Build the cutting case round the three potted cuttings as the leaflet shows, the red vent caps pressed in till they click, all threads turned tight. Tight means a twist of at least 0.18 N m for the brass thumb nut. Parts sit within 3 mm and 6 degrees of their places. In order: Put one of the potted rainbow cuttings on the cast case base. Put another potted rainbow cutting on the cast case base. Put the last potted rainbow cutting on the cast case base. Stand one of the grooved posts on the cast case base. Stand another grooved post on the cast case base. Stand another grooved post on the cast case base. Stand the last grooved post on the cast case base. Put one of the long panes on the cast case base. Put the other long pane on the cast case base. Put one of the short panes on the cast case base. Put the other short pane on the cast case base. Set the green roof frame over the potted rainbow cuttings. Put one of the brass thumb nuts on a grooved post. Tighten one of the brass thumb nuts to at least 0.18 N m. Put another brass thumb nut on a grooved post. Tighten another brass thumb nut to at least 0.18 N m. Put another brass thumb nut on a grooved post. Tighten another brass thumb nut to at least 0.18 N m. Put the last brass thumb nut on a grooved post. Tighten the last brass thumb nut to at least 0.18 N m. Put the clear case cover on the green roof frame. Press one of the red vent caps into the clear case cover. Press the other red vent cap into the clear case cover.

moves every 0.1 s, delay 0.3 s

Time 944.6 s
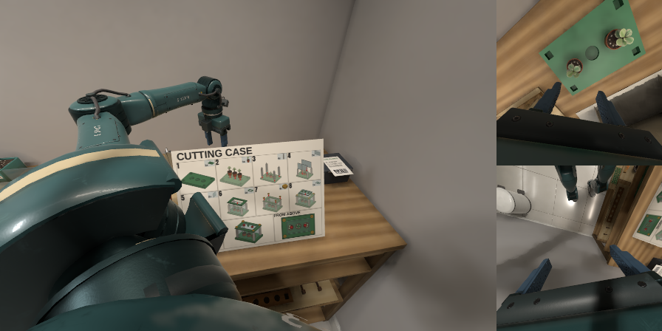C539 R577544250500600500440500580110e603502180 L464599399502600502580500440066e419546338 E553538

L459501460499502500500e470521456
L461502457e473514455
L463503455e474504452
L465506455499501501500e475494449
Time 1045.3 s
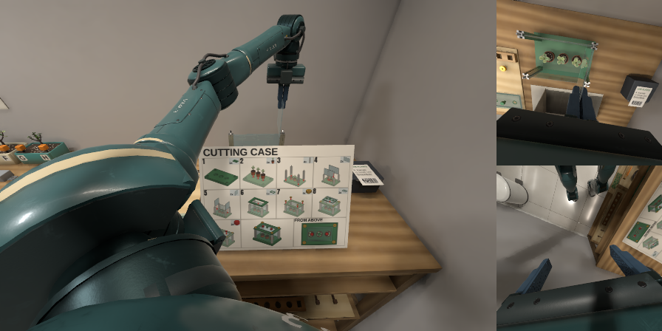C539 R577543250500600500440500580110e602501180 L531564408501600500600499499002e486531352 E553538

hold
hold
hold
hold
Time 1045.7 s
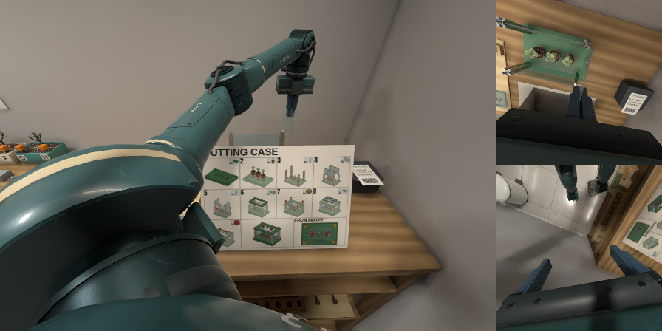C539 R577543250500600500440500580110e603501180 L535570408501600500600499503002e488533352 E553538

hold
L500504501
L501509502501500500500
L501511502
L500510502
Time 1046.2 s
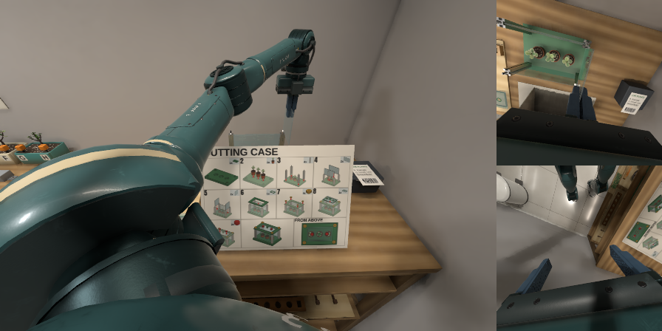C539 R577543250500600500440500580110e603501180 L535570408501600500600499503002e488533352 E553538

L500508501
L501507500
L501506500
L500505500
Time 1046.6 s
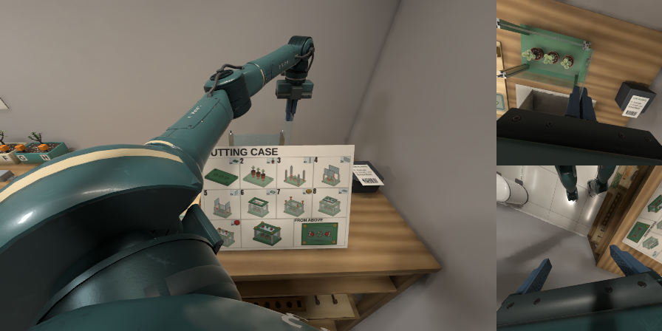C539 R577543250500600500440500580110e603501180 L535575409501600501600499503002e488535352 E553538

hold
L500501500
hold
hold
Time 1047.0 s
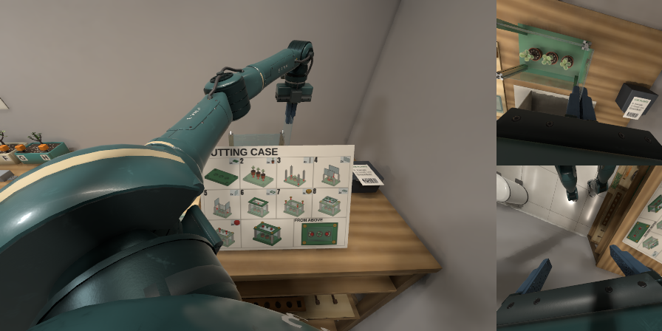C539 R577543250500600500440500580110e603501180 L535577409501600501600499503002e487536353 E553538

hold
hold
L501500500
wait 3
L500508500
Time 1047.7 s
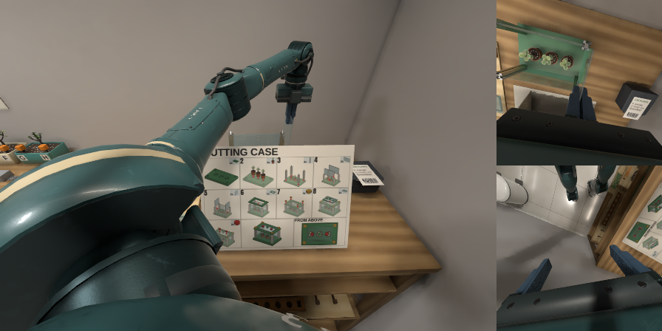C539 R577543250500600500440500580110e603501180 L536577409501600501600499503002e488536353 E553538

L500517500
L500525500
L500528500
L500529500
L500529500
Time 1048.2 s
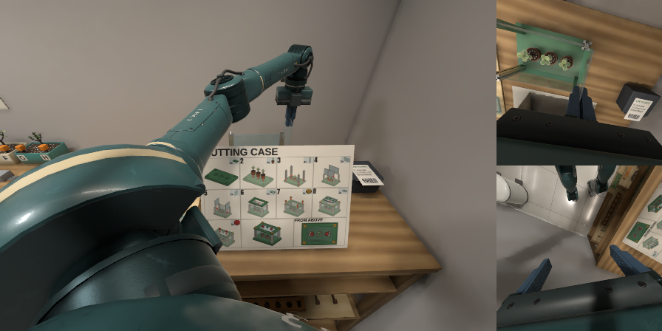C539 R577543250500600500440500580110e603501180 L536581409501600501600499503002e487539353 E553538

L500529500
L500529500
L500526500
L500523500
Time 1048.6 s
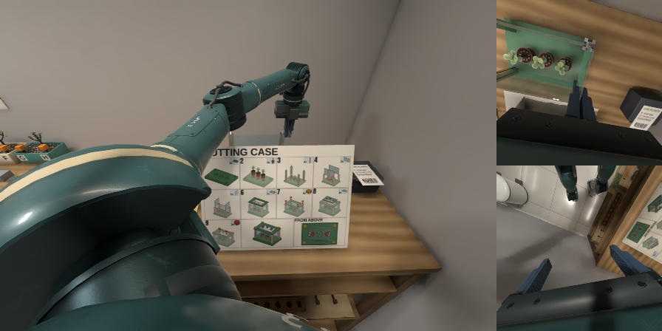C539 R577543250500600500440500580110e603501180 L536593409501600501600499503002e485545353 E553538

L500518500
L500512500
L500506500
hold
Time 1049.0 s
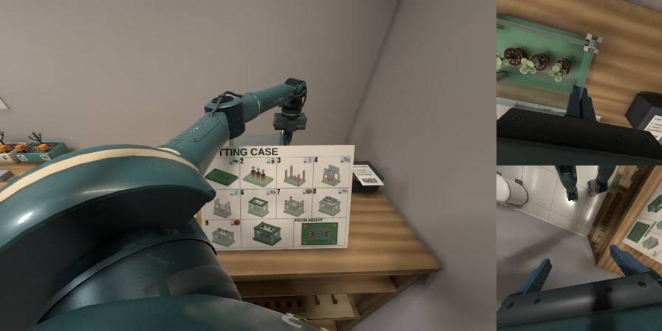C539 R577543250500600500440500580110e603501180 L536604409501600501600499503002e485549353 E553538

hold
L500501500500500500520
hold
hold
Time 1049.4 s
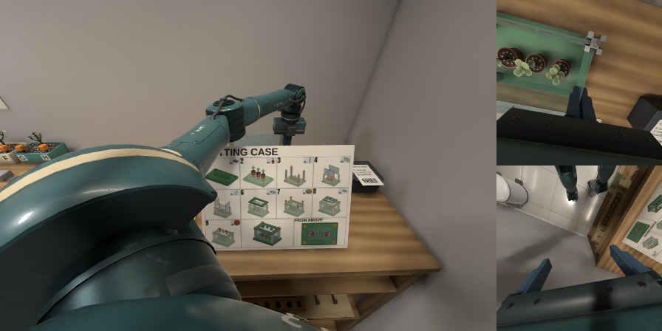C539 R577543250500600500440500580110e603501180 L536606409501600501600499503002e486550353 E553538

hold
hold
hold
L500490500
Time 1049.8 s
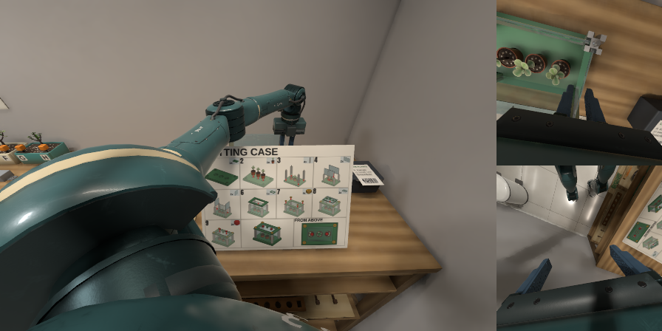C539 R577543250500600500440500580110e603501180 L536606409501600501600499503022e485550353 E553538

L498479500
L489470500500497500500
L476468499500493500500
L462474498500488500500
L451483497500485500504
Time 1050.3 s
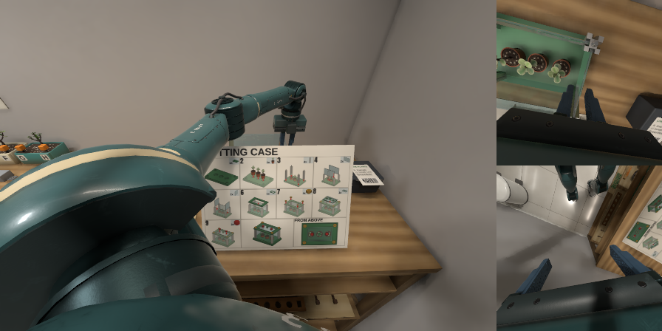C539 R577543250500600500440500580110e603501180 L535601409501600501600499503022e483547354 E553538

L446490496500483500500
L445494496499483500500
L445496496499483500500
L445497496499483500500
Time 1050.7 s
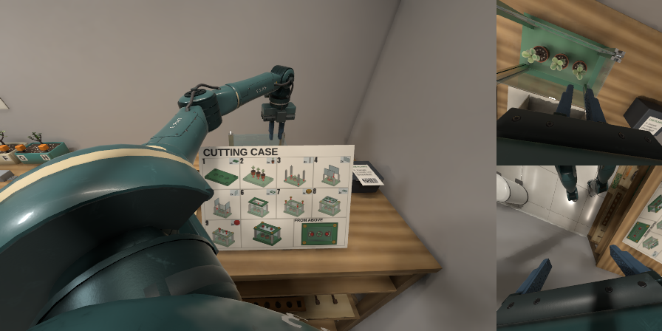C539 R577543250500600500440500580110e603501180 L519591408501600502598499521026e462545355 E553538

L445498496499483500500
L445499496500483500500
L445500496500483500500
L445501496499483500500
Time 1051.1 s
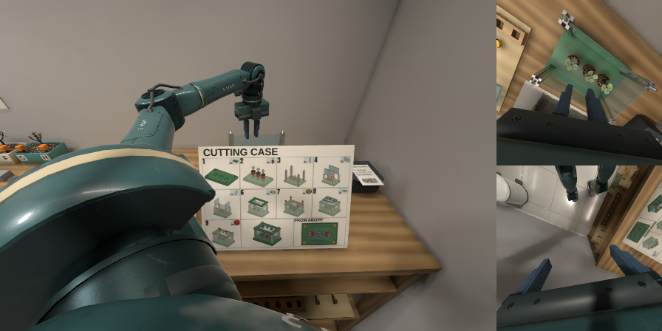C539 R577543250500600500440500580110e603501180 L496590406501600501590499544026e442544351 E553538

L445501496499483500500
L445501496500483501500
L444501496500483500500
L445502496500483500500
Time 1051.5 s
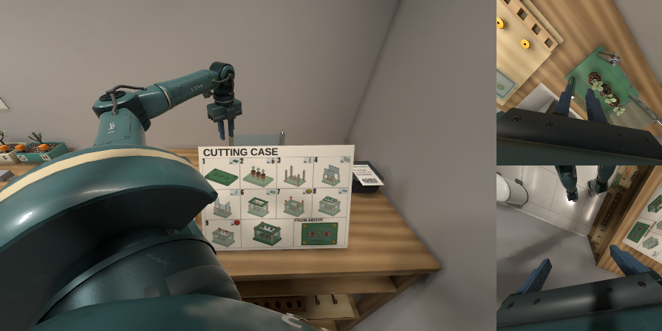C539 R578543250500600500440500580110e603501180 L473590405501600501576499565026e426543343 E553538

L444502497500483500500
Re500499500 L445502497500483500500e480499481
L444502496500483500500
L445503496500483500500
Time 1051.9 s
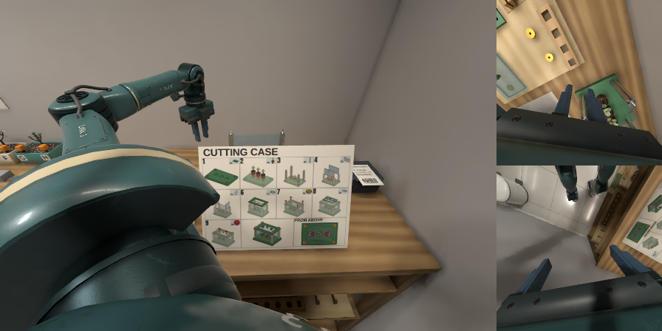C539 R578543250500600500440500580110e603501180 L450591403501600501558499582026e415540335 E553538

L444504496499483501500
L445504496500483501500
L445504496500483500500
L445505496500483500500e494503492
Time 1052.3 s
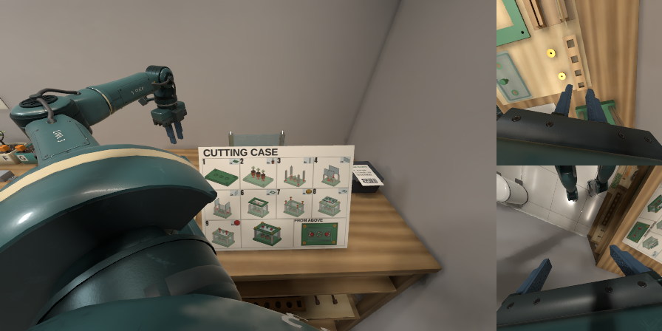C539 R577544250500600500440500580110e603502180 L427592402501600501536499593026e409540328 E553538

L446507496500484500500
L450509497500485501500
L460511497500488501500
L475511498501492501500
